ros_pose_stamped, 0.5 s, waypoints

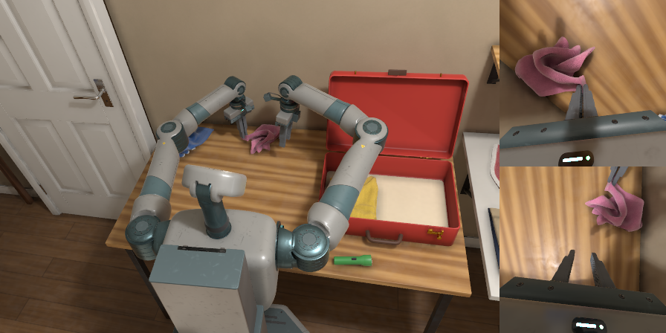R 664 -108 891, 0 14 -99, 95 -30 -4, 40. L 787 91 806, 1 -1 -100, -77 64 -1, 4. Base. Camera -574 -287 2050, 67 18 -72, 15 -98 -11
right_pose: {position: {x: 0.6641, y: -0.1084, z: 0.8913}, orientation: {x: -0.806, y: -0.589, z: -0.040, w: 0.056}}
right_gripper: {position: 0.0399}
left_pose: {position: {x: 0.7868, y: 0.0910, z: 0.8058}, orientation: {x: -0.422, y: 0.907, z: -0.006, w: 0.001}}
left_gripper: {position: 0.0038}
base: {forward: 0.0000, left: 0.0000, turn_left: 0.000}

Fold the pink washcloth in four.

right_pose: {position: {x: 0.6638, y: -0.1086, z: 0.8912}, orientation: {x: -0.806, y: -0.588, z: -0.041, w: 0.056}}
left_pose: {position: {x: 0.7556, y: 0.1143, z: 0.8622}, orientation: {x: -0.484, y: 0.875, z: 0.000, w: 0.010}}
left_gripper: {position: 0.0020}
base: {forward: 0.0002, left: 0.0008, turn_left: 0.000}
